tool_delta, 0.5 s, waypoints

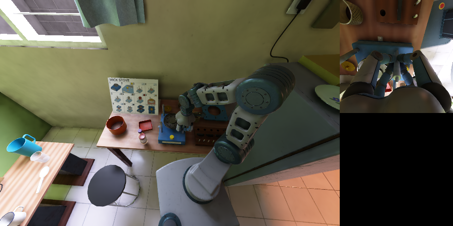R 87 646 382, 0 100 0, -71 0 -70, 8, tips 0 -13 156, 14 0 156, 0 14 156, -13 0 155. Base. Head -11 52. Camera 771, 0 79 61, 100 0 0

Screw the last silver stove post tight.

R500500499500500625492t500521486i468500477m500467476r531500477 B500500500 E501500
